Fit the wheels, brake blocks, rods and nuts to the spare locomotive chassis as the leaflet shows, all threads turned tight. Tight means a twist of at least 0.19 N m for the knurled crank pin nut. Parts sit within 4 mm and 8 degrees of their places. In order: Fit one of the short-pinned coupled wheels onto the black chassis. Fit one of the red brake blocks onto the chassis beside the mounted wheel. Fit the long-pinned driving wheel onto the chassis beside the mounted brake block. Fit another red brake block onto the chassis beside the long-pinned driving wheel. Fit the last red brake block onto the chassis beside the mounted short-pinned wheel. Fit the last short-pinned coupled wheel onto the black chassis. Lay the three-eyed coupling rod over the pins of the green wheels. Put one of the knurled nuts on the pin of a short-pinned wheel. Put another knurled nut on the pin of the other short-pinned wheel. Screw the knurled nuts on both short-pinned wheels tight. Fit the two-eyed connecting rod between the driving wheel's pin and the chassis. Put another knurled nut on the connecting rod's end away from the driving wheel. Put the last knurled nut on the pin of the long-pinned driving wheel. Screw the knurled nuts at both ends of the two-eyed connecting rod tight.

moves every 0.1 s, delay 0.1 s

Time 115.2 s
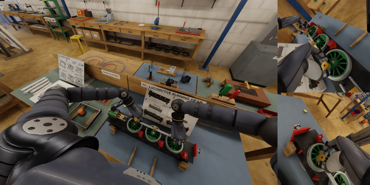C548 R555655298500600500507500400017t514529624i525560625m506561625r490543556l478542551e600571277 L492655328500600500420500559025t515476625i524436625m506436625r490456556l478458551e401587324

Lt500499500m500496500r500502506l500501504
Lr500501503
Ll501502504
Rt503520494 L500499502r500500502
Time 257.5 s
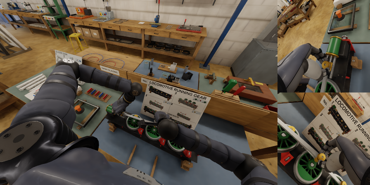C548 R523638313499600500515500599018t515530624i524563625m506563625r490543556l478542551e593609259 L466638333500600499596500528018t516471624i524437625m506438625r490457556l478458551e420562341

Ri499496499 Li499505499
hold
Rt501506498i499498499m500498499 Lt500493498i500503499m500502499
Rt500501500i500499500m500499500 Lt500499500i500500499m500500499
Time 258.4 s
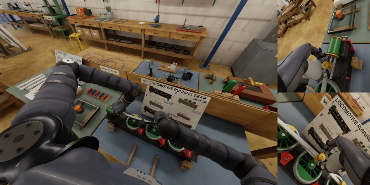C548 R523638313500600500515500599025t515527624i524567625m506567625r490543556l478542551e593608259 L466638333500600500596500528026t516474624i524434625m506434625r490457556l478458551e420562341

Rt500498500r500499503l501497504 Lt499501500r500504505l500501503
Rr500499506l501499505 Lr500502506l501501505
Lr500500504l500500503
R500500500500491500500r500499505l500500503 L500500500500491500500r500499503l500500503
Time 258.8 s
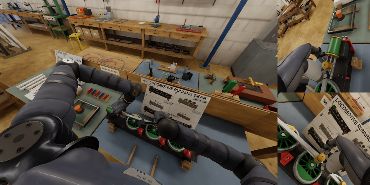C548 R523638313500600500515500599031t515524624i524569625m506569625r490541562l478539556e593608259 L466638333500600500596500528031t515476624i524431625m506431625r490460562l478460556e419562341

R500500500500471500500r500500502e526481494 L500500500500471500500r500500502
R501500500500456500500r500500502l500500502 L501500500500456500500r500500502l500500501e485501494
R501500500500452500500 L501500500500452500500r500500502l501500501
R500500499500452500500l501500501 L500500500500452500500l501501502
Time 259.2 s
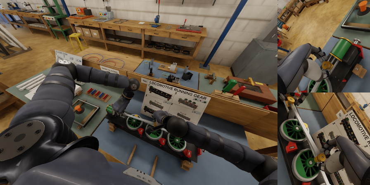C548 R523638313501600500460500592031t515524624i524569625m506569625r490540566l478539559e605598256 L466638333500600500565500576031t515476624i524431625m506431625r490460565l478460558e414563339

R499499499499452501500 L499500500500453499500l500501501e474498487
R498499498499453501500e513465511 L498500500500454499500l500501501
R496499496499455501500 L498499499500456499500
R495499493499455501500i503496500 L498499498500457500500
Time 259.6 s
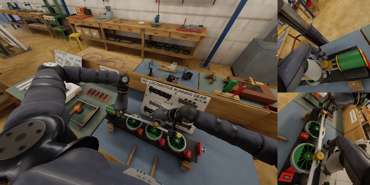C548 R524638314502600501415501552033t515524624i521573626m506569625r490540566l479539559e611586258 L466638333500600500508500600031t515476624i524431625m506431625r490460566l478461559e405562333

R494500490498453501500i504495500 L498498497500457500500
R494500487498452501500i505495500 L498498496501455499500
R494501484497450501500i506495499 L500498496501453499500m500501500
R499500491499449500500 L501498497501452500500
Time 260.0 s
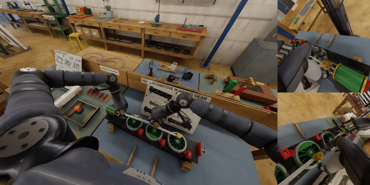C548 R524638314500600500403500478030t515524624i524568625m506569625r490540566l479539559e605582269 L466638333500600500436500577032t515476624i524431625m507427626r490460566l478461560e389562321

R501500499499449500500i500501500 L502499501501452500500m499504499
R501501504499451500500i499502501e464493530 L503500505501452499500
R500501503499456500500e467489526 L503500508501457499500m498505498
R500501502499462499500i500501500e471488521 L503500511502462499500m496506498
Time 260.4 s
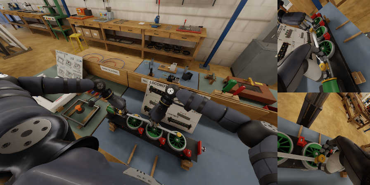C548 R524637314500600501442500419031t515523625i524569626m506569625r490540566l479539559e590580283 L466638331499600498402500519033t515476624i524431625m511426626r490460566l478461560e379559309

R502501503499466499500 L503501513503464500500m494507498
R501501504499469500500e478492513 L502501516504467500500m493508498
R500502504499471500500e480496510 L501503506500471500500m498502500
R499501501500472499500 L499500500500471500500m501498501
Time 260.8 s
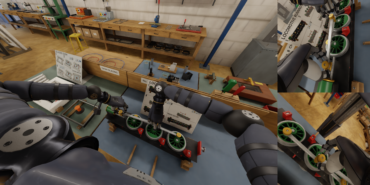C548 R523638313500600499487499401031t515523625i524569625m506569625r490540566l479539559e579577286 L466638333500600499405500470028t515476624i524432625m505434624r490460566l478461560e375557301

R498499498501479500500 L498500497501477500500m501497501
R499498498501490500500 L500498497
Lm500498500
hold
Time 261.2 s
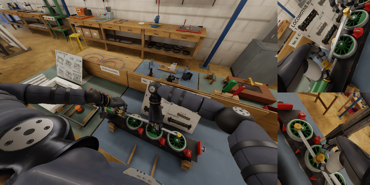C548 R523637314500600500507500400031t515523625i524569625m506569625r490540566l479539559e576576290 L466637334501600500412501452030t515476624i524431625m506431625r490460566l478461560e375557302

Rt500506500i500495500m500496500 Lt500496500i500504500m500504500
hold
Rt500505500i500495500m500496500 Li500504500
Rt500501500i499499500m501500500 Lt500497500i500504500m500504500
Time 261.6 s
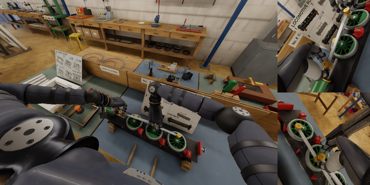C548 R523638313500600500506500400023t515528625i524565625m506566625r490540566l479539559e576576289 L466638333500600500412500452024t515473624i524434625m506434625r490460566l478461560e375556301

Rt501512496i499495498m500496498r500500499l500500499 Lt500497500i500499500
R501500500t502523492i498490496m500491496r500500497l500500497 Lt500501500i500501500m501500500
Rt502526490i498488496m499489496 Lt501490497i499506498m500504498r500500498l501500499
Ri498488496r500500497l501500497 Lt502479493i498511497m500509496r500500497l501500497
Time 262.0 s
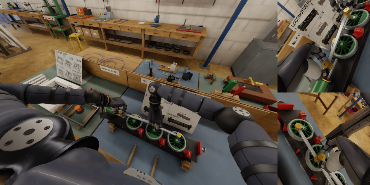C548 R523638313500600500506500400018t515531624i523564625m506563624r490540564l479539557e576576289 L466638333500600500412500452022t515472624i524435625m506435625r490460566l478461560e375556301

Ri498487496r500500497 Lt503474490i498513495m499513494
Rl501501498 Li498513496r500500497l501500497
R501499499500506500500t504522492i499488496m500492497r500500497l500501498 L501500499500506500500t502476491i498514496r500500497
R500499499500518500500t503518494i499490497m500494498l500500498 L500500499500517500500m500511496r500500497l500500498
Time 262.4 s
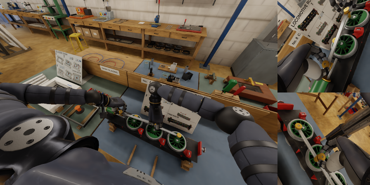C548 R523638313500600500505500400017t514531624i523564625m505563624r490540561l479540555e576576289 L466638333500600500412500453017t515469623i524436625m505437624r490460562l479461556e375556301

R500500499500526500500r500501497l500500498 L501500499500525501500t502478492i498513496m500510496r500500497l500500498
R500500498500528500500t503517495l500501498 L501500499500528501500t502480493i498512496m500509496l500500498
R500500498500530500500t503516495i498492498m500495498r500501498 L500500499500531500500t501482494i499510497m500508497r500499497l500499498
R500499499500533500500t504515495i499493498r500501498l500501499e525506485 L500500499500533500500t500484495m500507498l500499498
